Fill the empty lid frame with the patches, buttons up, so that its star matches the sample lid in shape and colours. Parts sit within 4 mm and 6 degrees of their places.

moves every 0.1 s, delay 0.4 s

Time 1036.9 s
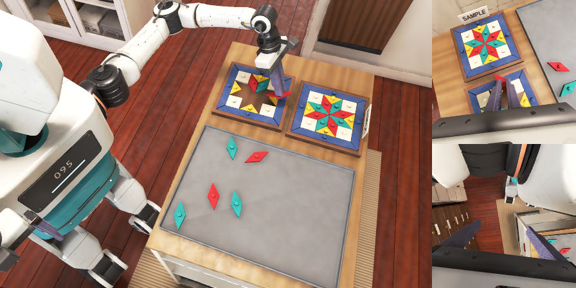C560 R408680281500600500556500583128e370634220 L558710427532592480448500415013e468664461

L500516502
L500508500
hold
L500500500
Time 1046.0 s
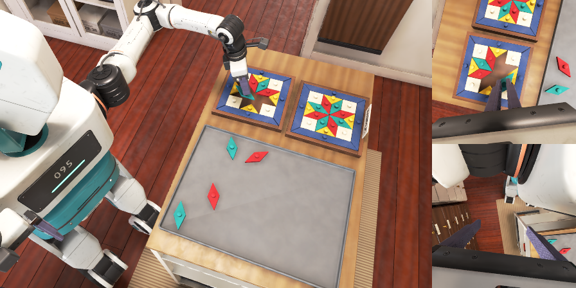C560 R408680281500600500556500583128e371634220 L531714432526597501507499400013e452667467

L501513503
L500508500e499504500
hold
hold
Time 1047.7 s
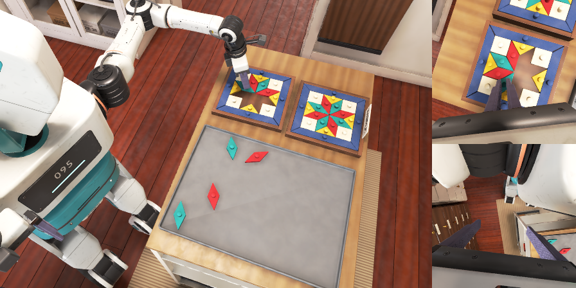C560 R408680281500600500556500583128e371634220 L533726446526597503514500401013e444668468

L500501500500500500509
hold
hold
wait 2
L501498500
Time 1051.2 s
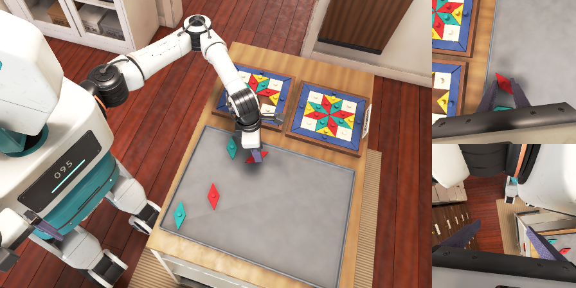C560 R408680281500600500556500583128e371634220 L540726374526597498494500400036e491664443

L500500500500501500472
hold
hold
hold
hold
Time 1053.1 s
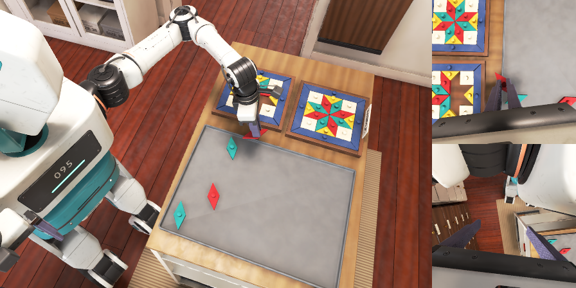C560 R408680281500600500556500583128e371634220 L537713390525597495482500402013e481663452

L492504551500508501500
L493507549500508501500
L493510546501508500500e473506506
L495516534501505500500e480506504
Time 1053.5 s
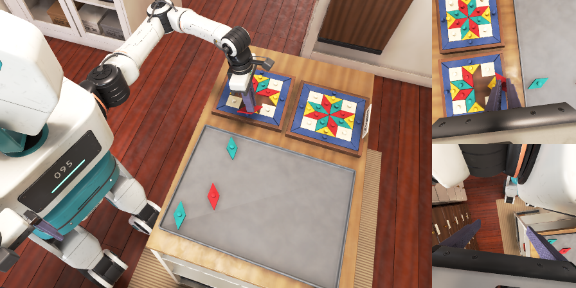C560 R408680281500600500556500583128e371634220 L534712412525596492469500405013e463666463

L497520521500502500500e487503502
L498519510e492502501
L500513502
L500507500
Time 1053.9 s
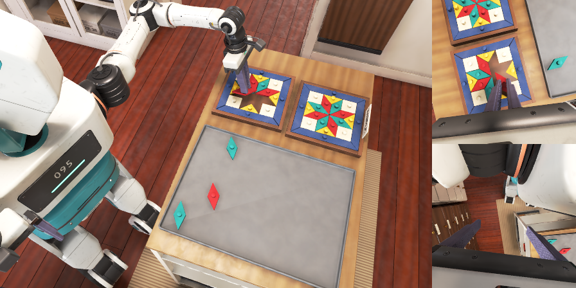C560 R408680281500600500556500583128e371634220 L530715433523597489458499409013e448668467

L500502500
hold
hold
L500501500
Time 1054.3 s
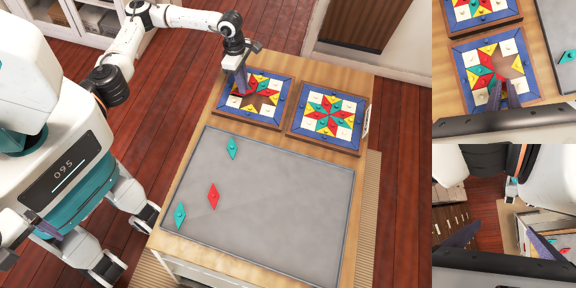C560 R408680281500600500556500583128e371634220 L530723437523597488457499410013e444669468

L500502500
L500504500
L500505500
L499505500
L499505500
L500504500
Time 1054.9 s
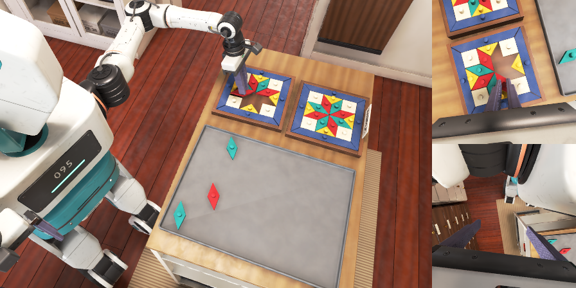C560 R408680281500600500556500583128e371634220 L530723437523597488457499410013e444669468

L500503500
L500502500
hold
hold
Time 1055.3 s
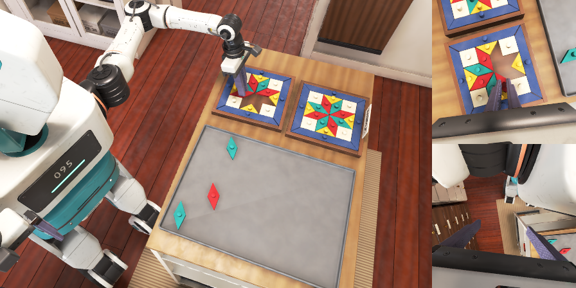C560 R408680281500600500556500583128e371634220 L530726437523597488457499410013e443669468

L500501500500500500510
L500501500500500500508
hold
hold
L500495500
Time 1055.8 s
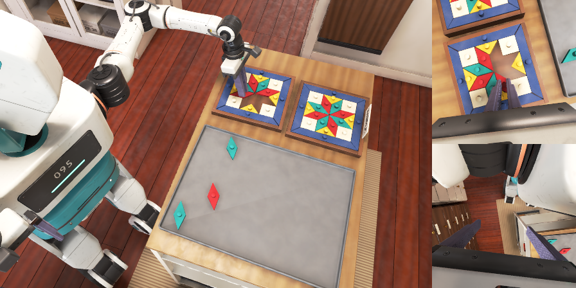C560 R408680281500600500556500583128e371634220 L530726437523597488457500410013e443669468

L500486500
L499480493500503500514
L496477482501507500500e508500499
L494479470500511500500e511501498
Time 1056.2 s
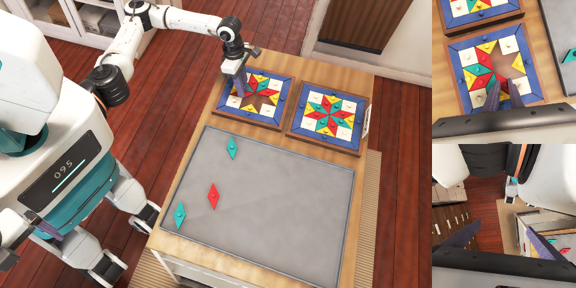C560 R408680281500600500556500583128e371634220 L530726437523597489457500410021e443669468

L493486459500515500500e516499497
L491492454500517500500e518498496
L490496452500517501500e518499497
L490498452499517500500e521497494
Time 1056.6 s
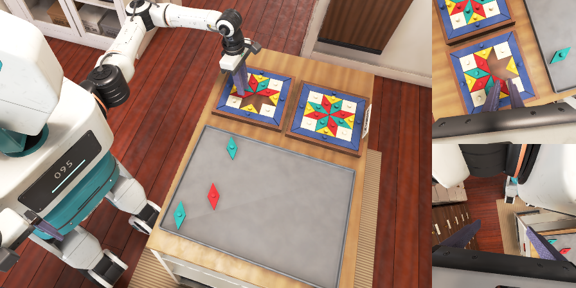C560 R408680281500600500556500583128e371634220 L529717432523597487451500413021e445669468

L490502451499518500500e523497493
L491504451500518500500e527495491
L491507451500517501500
L491509457499514501500
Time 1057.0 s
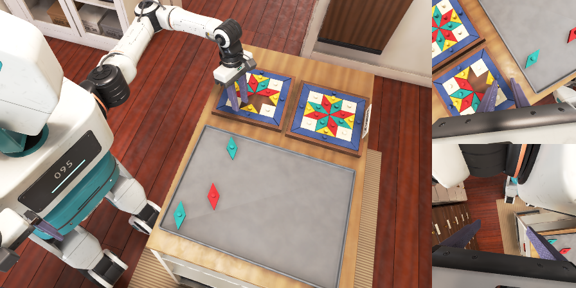C560 R408680281500600500556500583128e371634220 L525714411519597482430500428035e452668466

L493513466499510500500
L495514478499506500500
L497514489
L500510497
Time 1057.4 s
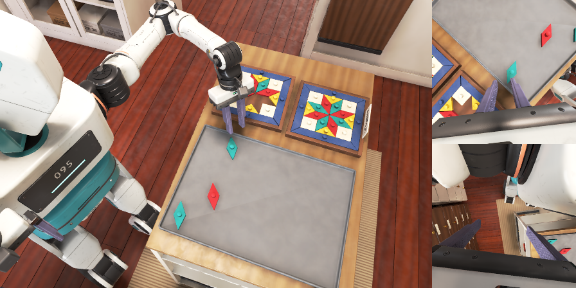C560 R408680281500600500556500583128e371634220 L521716389513597478414500449035e464666462

hold
hold
L500500500
hold
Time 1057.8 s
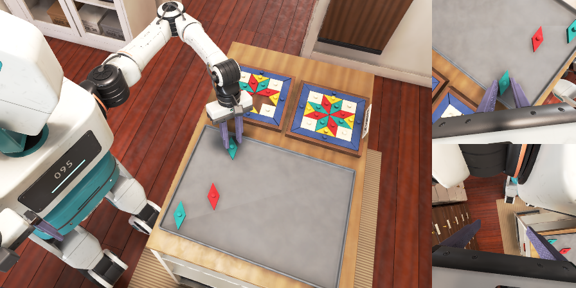C560 R408680281500600500556500583128e371634220 L519722381511597477410500456035e471665459

L500503500
L500509500
L500513500
L500513500
L500509500
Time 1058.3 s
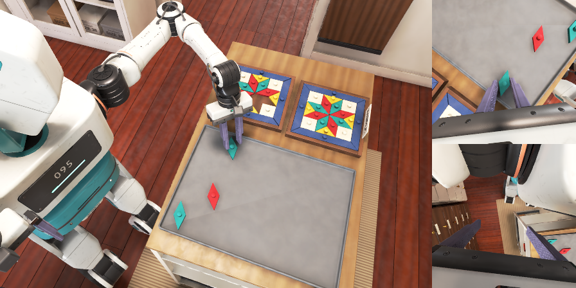C560 R408680281500600500556500583128e371634220 L519723381511597477410500456035e470665459

hold
hold
L500500500500500499472
hold
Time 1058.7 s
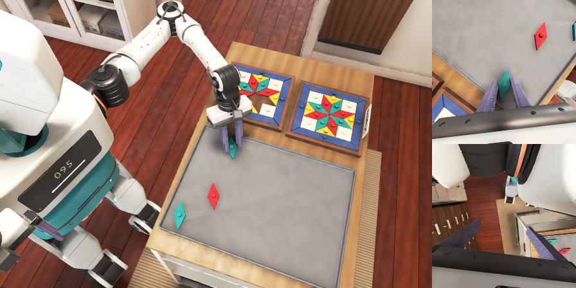C560 R408680281500600500556500583128e371634220 L519728381511597477410499456035e470665460

hold
hold
hold
hold
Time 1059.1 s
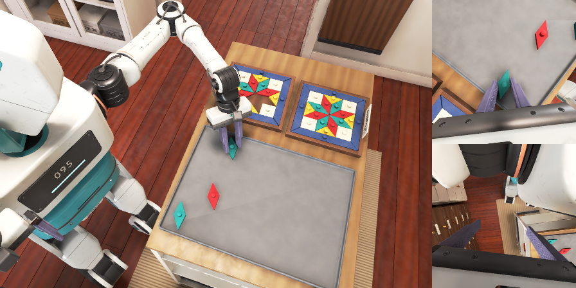C560 R408680281500600500556500583128e371634220 L519729381512597477410500456035e470665460

hold
hold
L500492500500500500504
L501482501500501500500
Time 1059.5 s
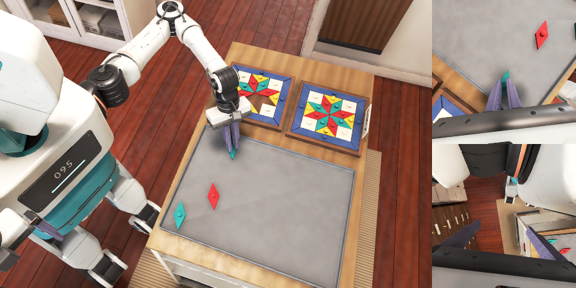C560 R408680281500600500556500583128e371634220 L519729381512596477410500456014e470665460

L502474506500503500500
L504470513500506500500
L507475524500512501500
L510483532500516501500e490505503
L511489535500517500500
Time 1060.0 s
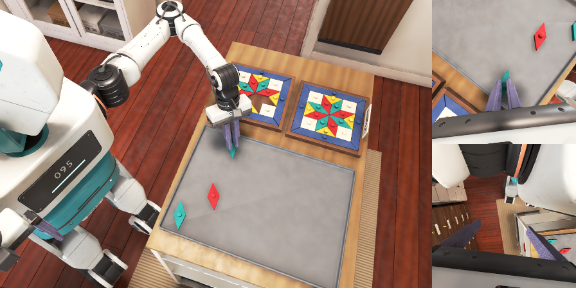C560 R408680281500600500556500583128e371634220 L519725381512596476410500457013e470665460

L511493536501517500500
L510496536501517500500
L511498536500517500500
L511501537501517500500
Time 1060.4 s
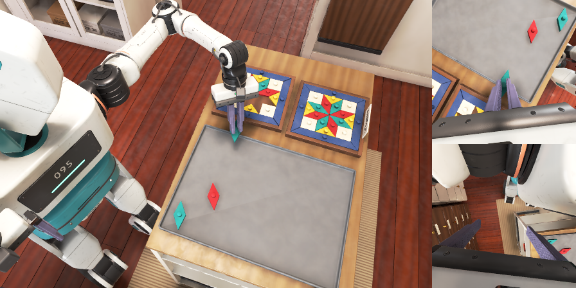C560 R408680281500600500556500583128e371634220 L522714391507596474404500472014e466666461

L511503537501517500500
L512506537501517499500
L511510536501516499500
L508517528501511500500e503503497
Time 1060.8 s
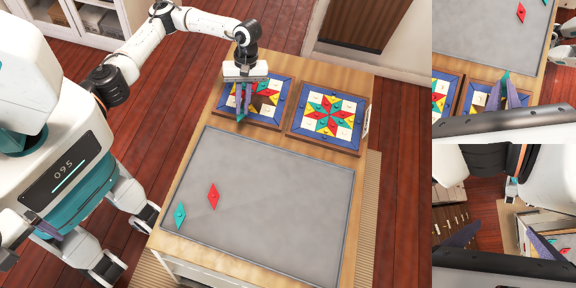C560 R408680281500600500556500583128e371634220 L527712407500596473400500498014e464666463

L505522518501506500500
L503519508501503499500
L501514502
L500507500
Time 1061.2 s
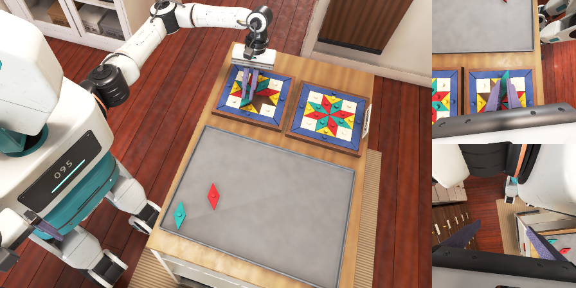C560 R408680281500600500556500583128e371634220 L532714424494596474403500524014e465665462

hold
hold
hold
L500501500
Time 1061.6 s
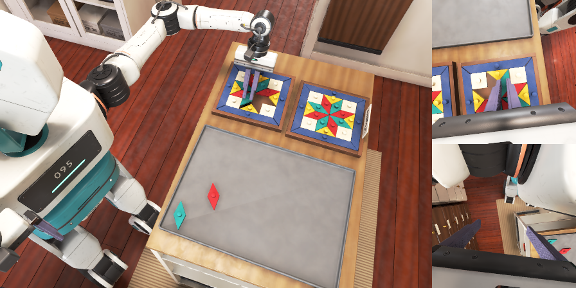C560 R408680281500600500556500583128e371634220 L533722429492597475404500529014e465666462

L501503500
L500505500
L500505500
L499505500
L499505499
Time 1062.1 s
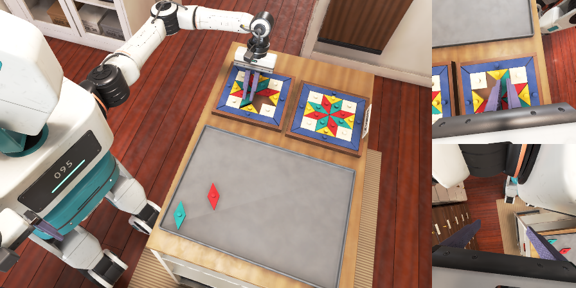C560 R408680281500600500556500583128e371634220 L533723429492597475404500529014e465666462

L499504499
L499503500
hold
hold
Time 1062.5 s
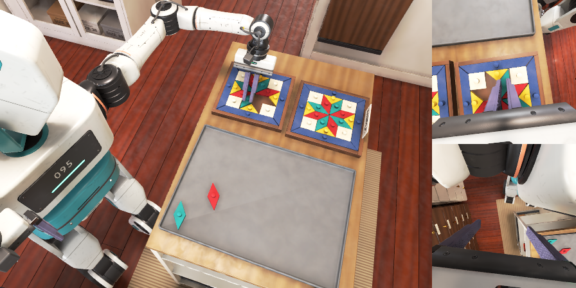C560 R408680281500600500556500583128e371634220 L533726429492597475404500529014e465666462

hold
hold
L500500500500500500510
L500500500500500500508
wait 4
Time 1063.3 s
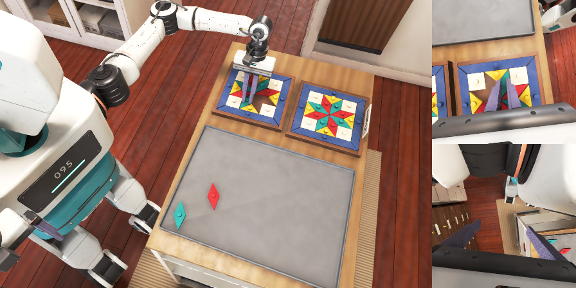C560 R408680281500600500556500583128e371634220 L533726428493597475404500529014e465666462

L500496500
L500487500
L499481493500500500515
L494479481
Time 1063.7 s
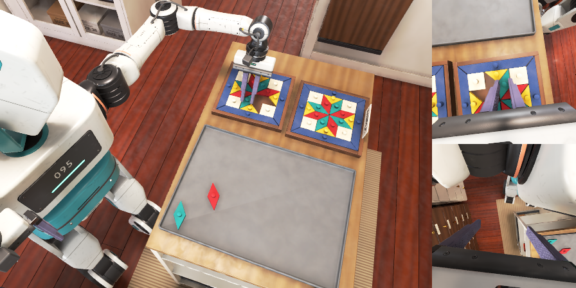C560 R408680281500600500556500583128e371634220 L533726428493597475404500529024e465666462

L489482468
L486487458500499500500
L485492452
L484495451
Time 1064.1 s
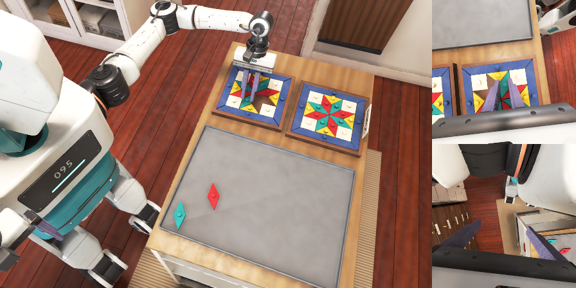C560 R408680281500600500556500583128e371634220 L532720426493597475404500529025e465666462

L484496451499499501500
L484497450
L483498451499499500500
L483499451
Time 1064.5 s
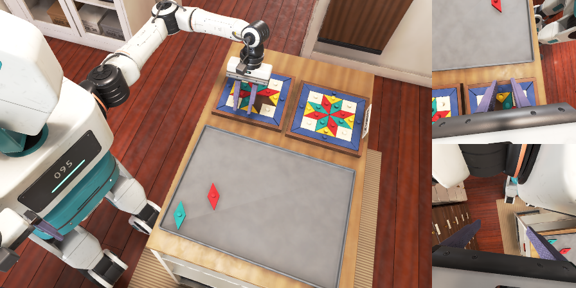C560 R408680281500600500556500583128e371634220 L526715407493597476404500528036e467665461

L484501451499499500500
L484502451
L484502451
Re499500500 L484503451499499500500e528494474
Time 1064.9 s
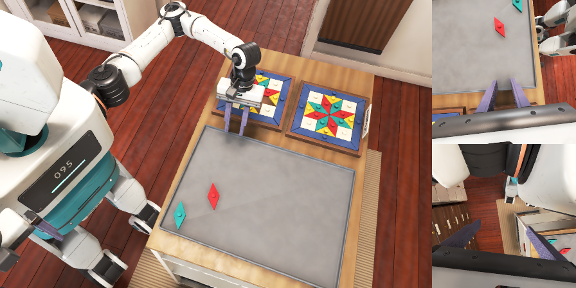C560 R408680281500600500556500583128e371634220 L518714385494597475404500527036e473664458

L484505451
L485506452500499500500
L486509458
L489511466
